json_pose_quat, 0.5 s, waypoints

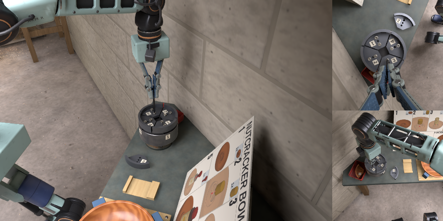R 508 271 188, 0 0 -100, -89 -46 0, 4. Base. Camera 670 -415 674, -14 77 -62, 99 16 -1
{"arm": {"position": [0.508, 0.271, 0.188], "rotation": [0.002, -0.855, 0.518, -0.001], "gripper": 0.004}, "base": [0.000, 0.000, 0.000]}

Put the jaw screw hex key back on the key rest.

{"arm": {"rotation": [0.002, -0.885, 0.465, 0.000], "gripper": 0.028}}
